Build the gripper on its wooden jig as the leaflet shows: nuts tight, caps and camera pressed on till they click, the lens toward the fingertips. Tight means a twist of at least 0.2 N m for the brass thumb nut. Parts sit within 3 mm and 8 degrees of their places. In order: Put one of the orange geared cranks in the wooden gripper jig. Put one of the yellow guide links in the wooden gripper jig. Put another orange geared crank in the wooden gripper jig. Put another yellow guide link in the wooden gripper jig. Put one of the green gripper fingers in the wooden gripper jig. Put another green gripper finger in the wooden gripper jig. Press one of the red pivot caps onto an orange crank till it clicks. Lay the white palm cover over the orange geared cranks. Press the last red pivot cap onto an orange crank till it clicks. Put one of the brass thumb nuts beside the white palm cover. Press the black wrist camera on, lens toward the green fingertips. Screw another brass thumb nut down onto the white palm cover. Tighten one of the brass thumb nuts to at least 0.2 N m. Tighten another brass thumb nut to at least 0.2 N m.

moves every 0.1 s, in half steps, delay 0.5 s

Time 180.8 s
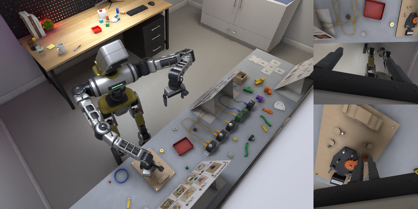C551 R468812370499600500486500401013e406740402 L512744453500600500412500452110e536711517

R388446487
R386446487
R386446487e392462502
R386446485e397466511
R386446485e398476519
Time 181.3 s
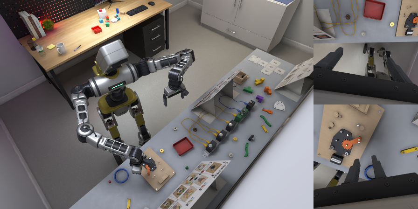C551 R451798368500600500486500401031e381728392 L511744453500600500412500452110e536711517

R386446485
R386446485
R386446485
R387446485
R387446485
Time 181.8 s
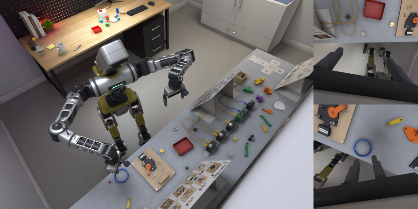C551 R417782364500600500486500401031e351720393 L511744453500600500412500452110e536711517

R386446485
R386444485
R385444484
R387446485
R390448486e468496529
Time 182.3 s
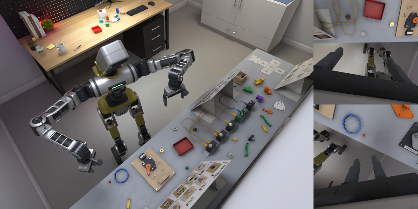C551 R387767360500600501486501401031e329719402 L511744453500600500412500452110e536711517

R401452486
R417460489
R441474492499500503500
R464484494
R484492497
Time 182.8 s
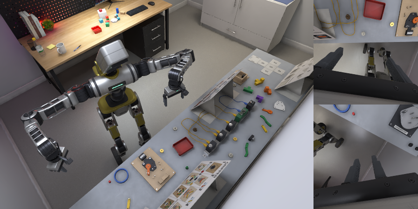C551 R359753357500600501486501401031e316720412 L511744453500600500412500452110e536711517

hold
hold
hold
B500500504
B500500509
